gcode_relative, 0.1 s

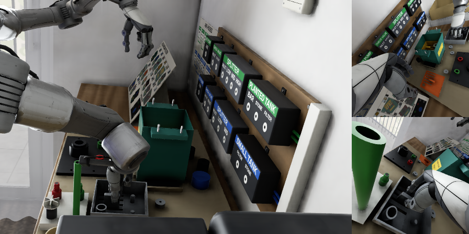R 537 -194 54, 0 0 -100, 3 100 0, 8, tips 16 37 134, 25 61 135, 7 61 135, -11 44 71. L 572 270 316, -7 5 -100, -82 57 9, 42, tips 14 -21 134, 26 -79 135, 7 -80 136, -11 -43 71. Base. Camera 516 -941 623, 18 90 -40, 98 -13 14

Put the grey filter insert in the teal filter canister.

T1 G91 G1 X0.1 Y0.0 Z8.4 A0.0 B0.0 C0.0 S0.0
T1 M100 (thumb) 0.2 1.9 -0.5
T1 M100 (index) -0.2 -1.4 -0.3
T1 M100 (middle) -0.2 -1.4 -0.7
T2 G91 G1 X0.0 Y0.0 Z0.0 A0.0 B0.0 C0.0 S41.6
